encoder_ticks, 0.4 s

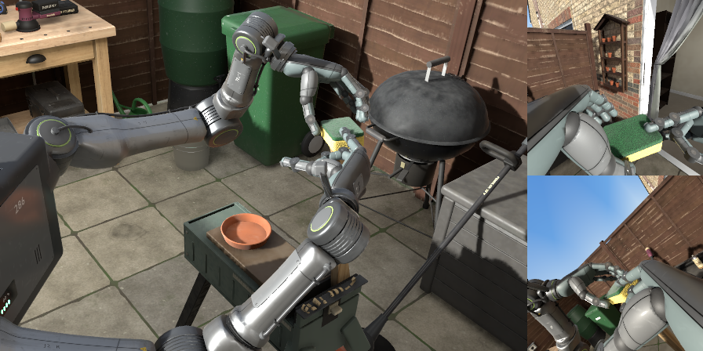R joints 71 -6 71 79 -68 36, 655 235 1374, -58 80 -14, 78 59 20, 77, tips 18 -13 147, 26 123 149, 7 40 112, -16 127 144, -33 123 122. L joints 61 56 110 -122 97 -116, 693 340 1385, 37 -47 -80, -92 -31 -25, 84, tips 18 -7 148, 25 -108 150, 5 -109 149, -15 -109 145, -33 -110 129. Torso joints 765. Camera 632 -733 1920, -7 84 -54, 99 11 5
2855,1982,2857,2946,1269,2463,77,18,-13,147,26,123,149,7,40,112,-16,127,144,-33,123,122,2741,2682,3298,659,3156,727,84,18,-7,148,25,-108,150,5,-109,149,-15,-109,145,-33,-110,129,765

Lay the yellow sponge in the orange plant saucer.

2855,1981,2857,2945,1270,2463,77,18,-13,147,25,124,149,7,41,112,-15,126,144,-33,123,122,2761,2641,3300,625,3187,728,86,18,-4,148,25,-107,150,5,-108,149,-15,-109,145,-33,-110,129,765
